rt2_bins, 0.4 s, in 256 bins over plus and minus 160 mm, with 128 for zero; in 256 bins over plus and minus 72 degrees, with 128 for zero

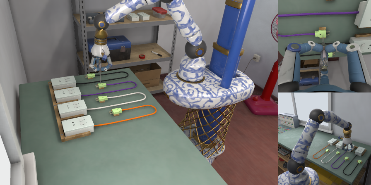R 550 -118 103, 6 -5 -100, 83 -55 8, 8, tips 0 -13 132, 9 5 131, -11 6 131. Base. Camera 831 964 686, -36 -76 -54, -92 40 5

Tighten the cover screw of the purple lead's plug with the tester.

0 127 129 127 128 128 185 255 128 128 128 129 128 128 128 128 128 128 128 128
